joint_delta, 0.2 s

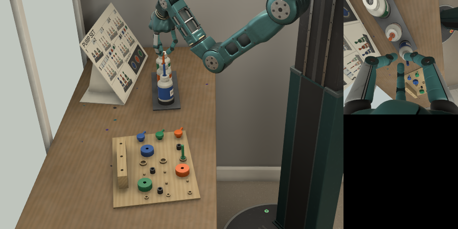R joints 65 39 102 -16 -102 -164, 266 -466 212, 0 -1 -100, -2 100 -1, 19, tips 0 -18 152, 15 9 153, -16 9 152. Torso joints 733. Base. Camera 1084 1072 1094, -40 -73 -56, -86 51 -5

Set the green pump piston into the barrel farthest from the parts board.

R456461589508451477499t500500500i500500500m500501500 B500500500
